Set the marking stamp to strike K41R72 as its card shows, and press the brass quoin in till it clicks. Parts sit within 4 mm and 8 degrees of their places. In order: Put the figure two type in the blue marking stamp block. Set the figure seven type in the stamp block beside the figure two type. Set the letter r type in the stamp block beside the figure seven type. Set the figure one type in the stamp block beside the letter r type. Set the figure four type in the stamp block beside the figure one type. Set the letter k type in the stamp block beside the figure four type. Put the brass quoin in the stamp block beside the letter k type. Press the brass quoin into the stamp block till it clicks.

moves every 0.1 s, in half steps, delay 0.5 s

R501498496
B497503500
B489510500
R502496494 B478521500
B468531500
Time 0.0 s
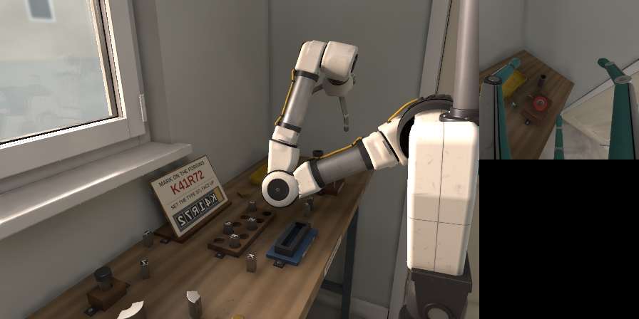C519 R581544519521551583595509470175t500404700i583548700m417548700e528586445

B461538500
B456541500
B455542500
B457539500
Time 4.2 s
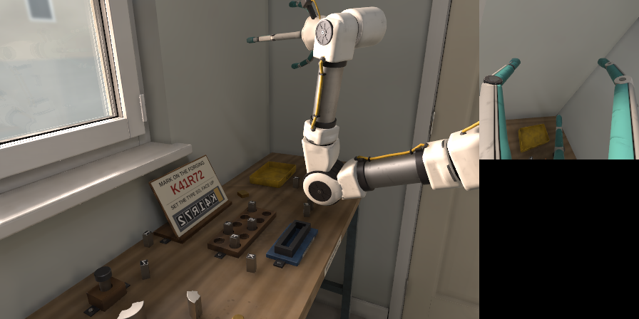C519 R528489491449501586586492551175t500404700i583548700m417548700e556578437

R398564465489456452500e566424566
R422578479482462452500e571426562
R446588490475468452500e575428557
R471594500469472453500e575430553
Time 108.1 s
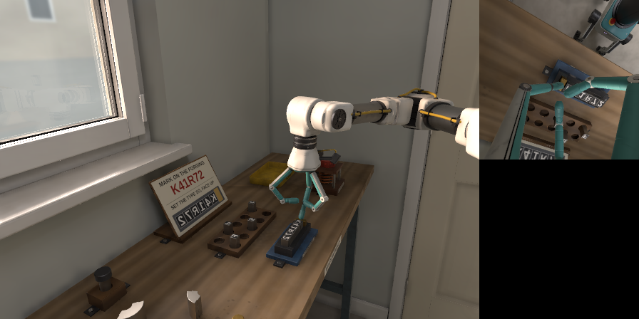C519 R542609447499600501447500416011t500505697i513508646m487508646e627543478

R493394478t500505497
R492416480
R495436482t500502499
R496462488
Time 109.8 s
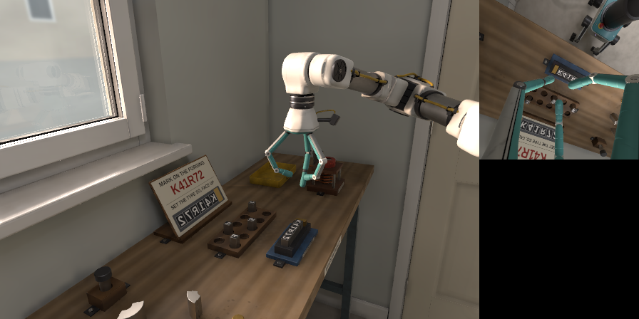C519 R539583443500600500447500415054t500468707i530517677m470517677e621533477

hold
hold
hold
hold
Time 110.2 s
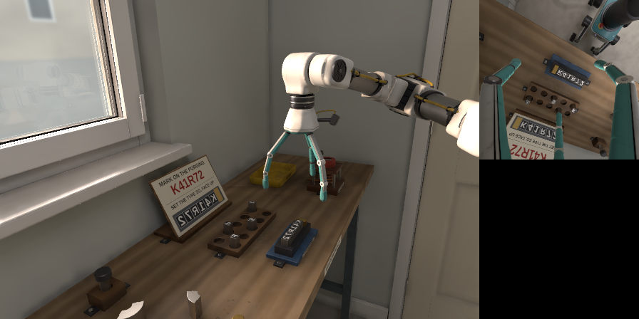C519 R539583443500600500447500415172t500404700i579545700m422545700e621533477

hold
hold
hold
hold
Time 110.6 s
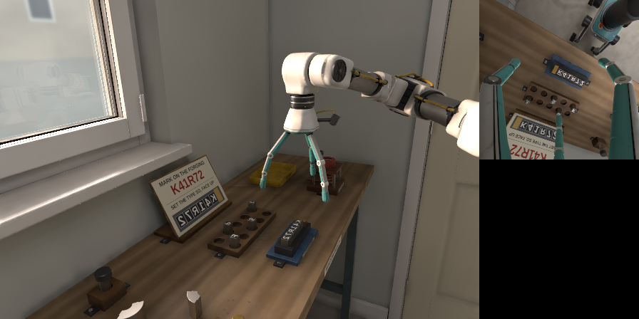C519 R539583443500600500447500415175t500404699i584549699m417548699e621533477

hold
hold
hold
hold
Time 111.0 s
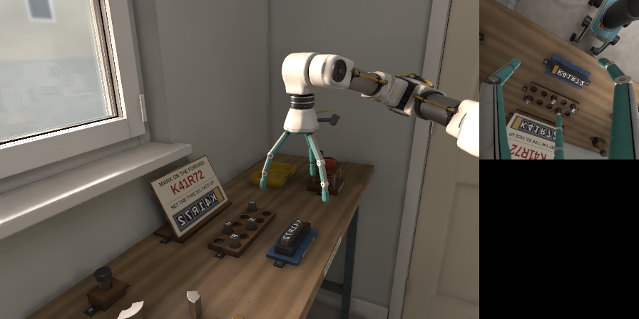C519 R539583443500600500447500415175t500404699i584549699m417548699e621533477

done
